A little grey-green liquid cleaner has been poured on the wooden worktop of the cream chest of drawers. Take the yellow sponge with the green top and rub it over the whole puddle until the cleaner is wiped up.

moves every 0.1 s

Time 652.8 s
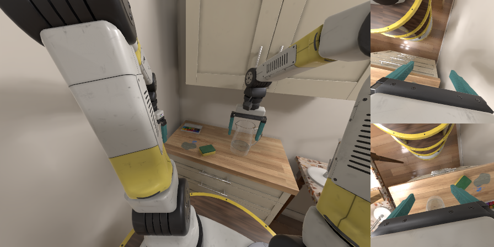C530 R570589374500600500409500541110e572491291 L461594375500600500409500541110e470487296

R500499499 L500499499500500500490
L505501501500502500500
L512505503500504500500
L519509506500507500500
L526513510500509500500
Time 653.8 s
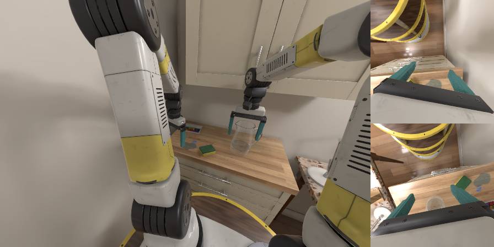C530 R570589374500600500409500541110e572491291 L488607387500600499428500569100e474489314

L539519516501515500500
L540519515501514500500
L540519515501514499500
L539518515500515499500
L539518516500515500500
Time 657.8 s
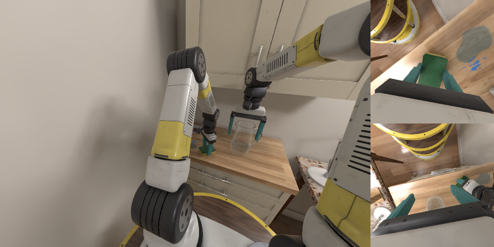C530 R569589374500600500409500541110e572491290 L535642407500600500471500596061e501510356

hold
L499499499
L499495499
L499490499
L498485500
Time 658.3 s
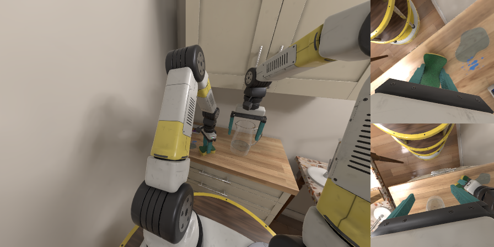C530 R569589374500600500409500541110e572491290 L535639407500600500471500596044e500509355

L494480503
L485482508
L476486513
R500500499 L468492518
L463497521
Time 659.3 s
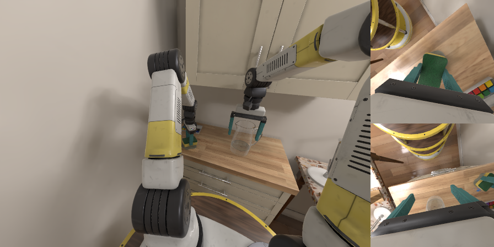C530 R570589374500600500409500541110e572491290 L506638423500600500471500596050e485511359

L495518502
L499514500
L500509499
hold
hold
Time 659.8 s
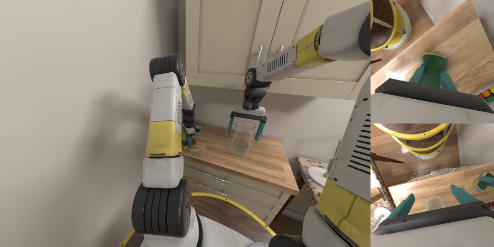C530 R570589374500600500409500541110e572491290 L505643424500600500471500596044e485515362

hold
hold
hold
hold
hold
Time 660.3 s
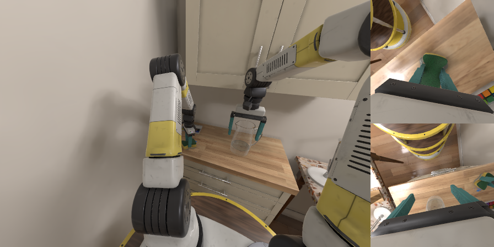C530 R570589374500600500409500541110e572491290 L505643424500600500471500596044e485515362

L506502496
L510502496
L507502504
L500502513
L491501513
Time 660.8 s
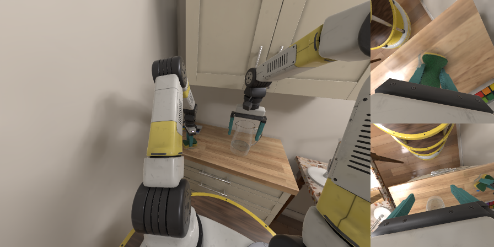C530 R570589374500600500409500541110e572491291 L507643427500600500471500596044e487516364

L483501507
L483501495
L487501483
L496501475
L507501473
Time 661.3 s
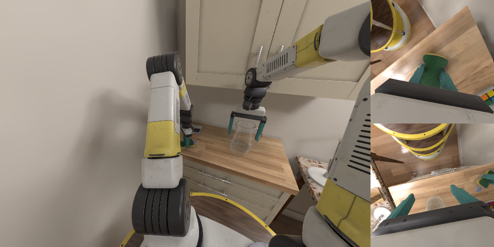C530 R570589374500600500409500541110e572491290 L502643421500600501471499596044e483514361

L517501480
L523501490
L522501505
L516501519
L505501527
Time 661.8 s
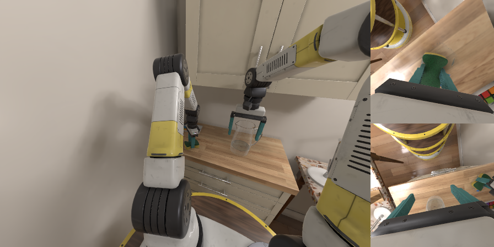C530 R570589374500600500409500541110e572491291 L511643424499600500471500596044e488514362

L493501529
L481501523
L474501513
L473501496
L477501481
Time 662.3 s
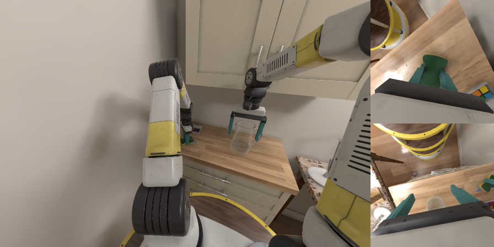C530 R570589374500600500409500541110e572491290 L500643430500600500471500596044e483518365

L488501469
L500501463
L513501464
L523501471
L530501485
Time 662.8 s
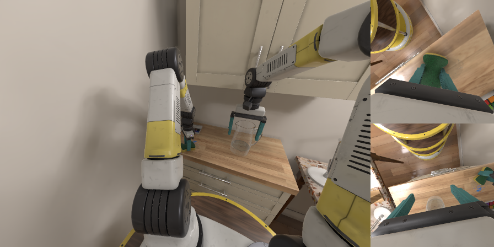C530 R570589374500600500409500541110e572491291 L505643415500600501471499596044e484510358

L532501500
L526501517
L516501530
L502501537
L489501538
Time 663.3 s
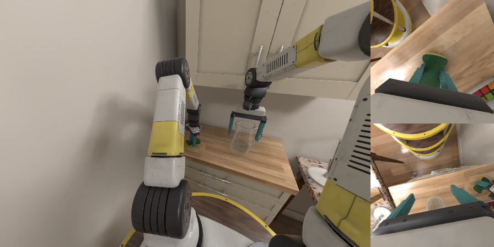C530 R570589374500600500409500541110e572491291 L512643428499600500471500596044e489517364

L477501531
L469501520
L466501502
L468501485
L477501470
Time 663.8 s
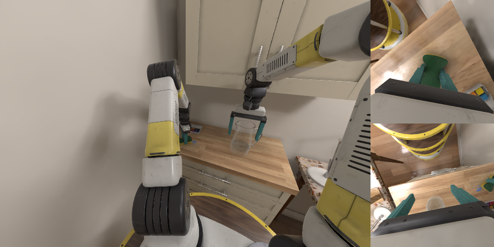C530 R570589374500600500409500541110e572491290 L497643431500600500471500596044e482519366

L489501460
L503501456
L516501458
L528501466
L534499475
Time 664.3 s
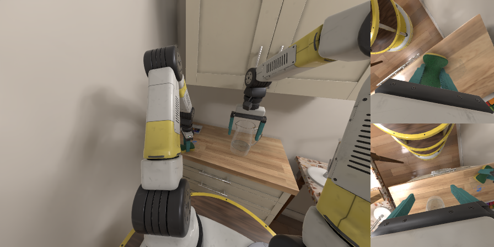C530 R570589374500600500409500541110e572491291 L504643412500600501471499596044e483509356

L532491484
L528481490
L531475492
L536476492
L540485494
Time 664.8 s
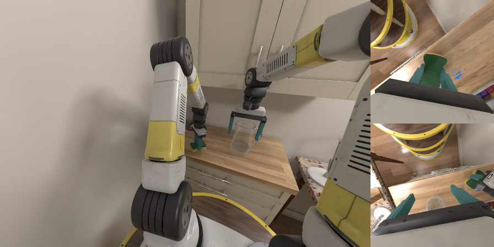C530 R570589374500600500409500541110e572491290 L522633407500600500471500596044e491505350

L540494496
L533499497
L523499497
L512499498
hold
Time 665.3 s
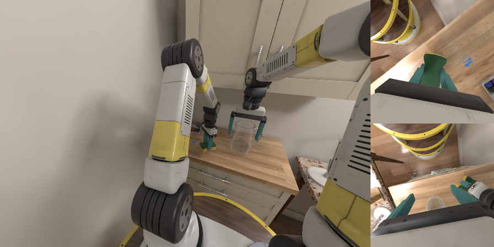C530 R570589374500600500409500541110e572491290 L535632407499600500471500596044e498506351

L500499499
L500499499500500499500
hold
hold
L500507499
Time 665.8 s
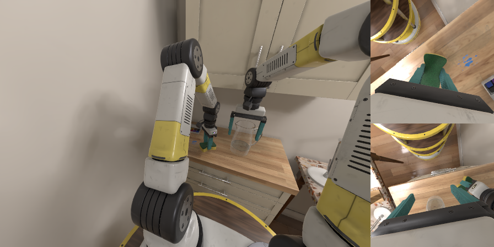C530 R570589374500600500409500541110e572491290 L535633407500600500471500596044e498506351

L499515499
L499519499
L500518499
L500513499
L500508499
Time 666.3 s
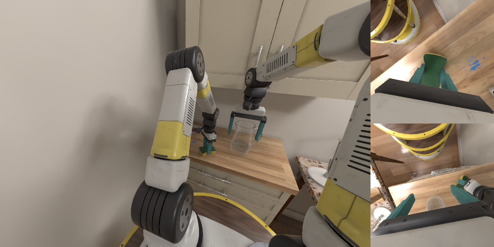C530 R570589374500600500409500541110e572491290 L535642407500600500471500596044e500510356

hold
hold
hold
hold
hold
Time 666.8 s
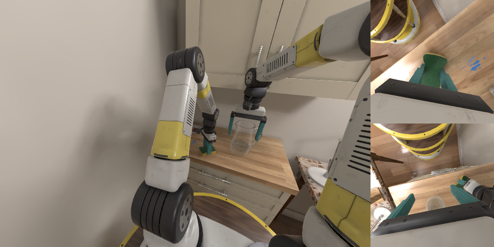C530 R570589374500600500409500541110e572491290 L535642407500600500471500596044e500510356

hold
L500501498500500500540
L500501498500500500540
L499501499500500500540
L499500499500500500540
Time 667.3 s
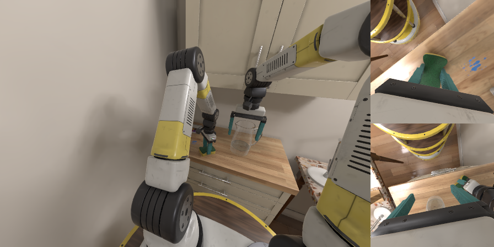C530 R570589374500600500409500541110e572491290 L535642407500600500471500596057e500510356

L500500499500500500540
L500499499500500500527
L500498499
L500497499
L500492499
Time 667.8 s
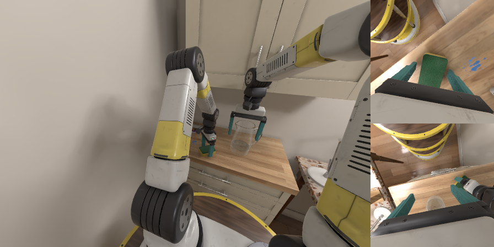C530 R570589374500600500409500541110e572491290 L535642406500600500471500596095e500510356

L500484499
L498475499
L494470497
L482469491
L469472485
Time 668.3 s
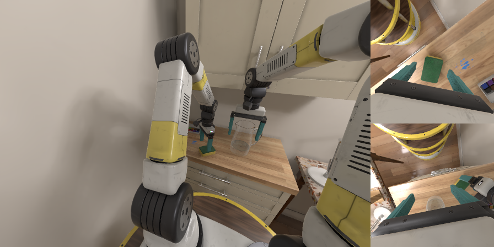C530 R569589374500600500409500541110e572491290 L529627404500600500471500596095e494503348

L460476482
L457480480
L457481480
L459480481
L465482484
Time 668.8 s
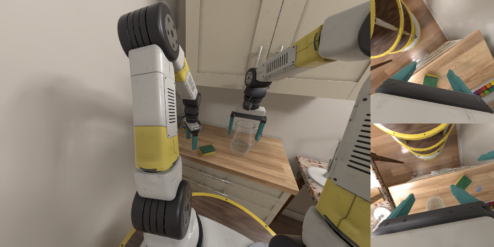C530 R570589374500600500409500541110e572491291 L506616394501600500471500596095e481494331

L471485487500500501500
L479489490
L486492493
L492496496
hold
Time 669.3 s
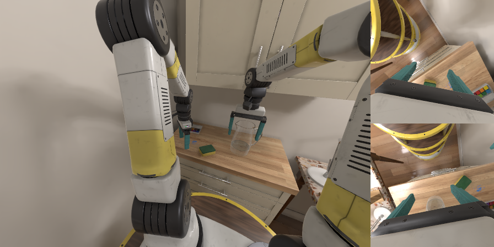C530 R570589374500600500409500541110e572491291 L498612390500600500471500596095e477491323

hold
hold
hold
hold
hold
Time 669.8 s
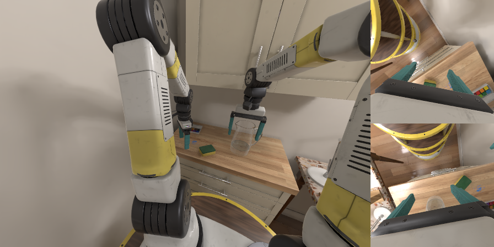C530 R570589374500600500409500541110e572491291 L498612390500600500471500596095e477491323

L501499499
hold
hold
hold
hold
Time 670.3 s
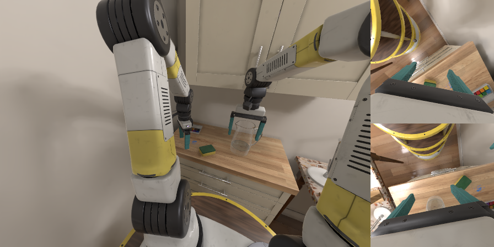C530 R570589374500600500409500541110e572491291 L498612390500600500471500596095e477491323

hold
hold
hold
hold
hold
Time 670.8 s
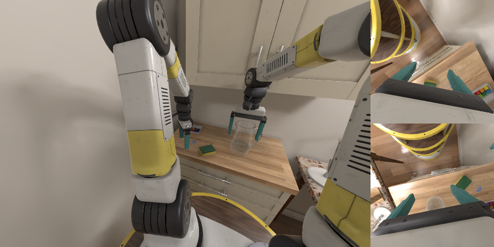C530 R570589374500600500409500541110e572491291 L498612390500600500471500596095e477491323

hold
hold
hold
hold
hold
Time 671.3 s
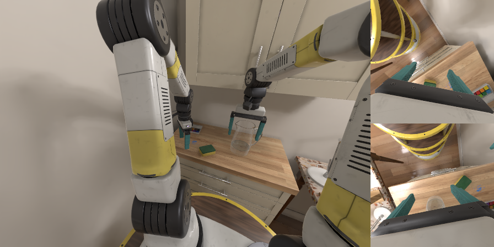C530 R570589374500600500409500541110e572491291 L498612390500600500471500596095e477491323

done
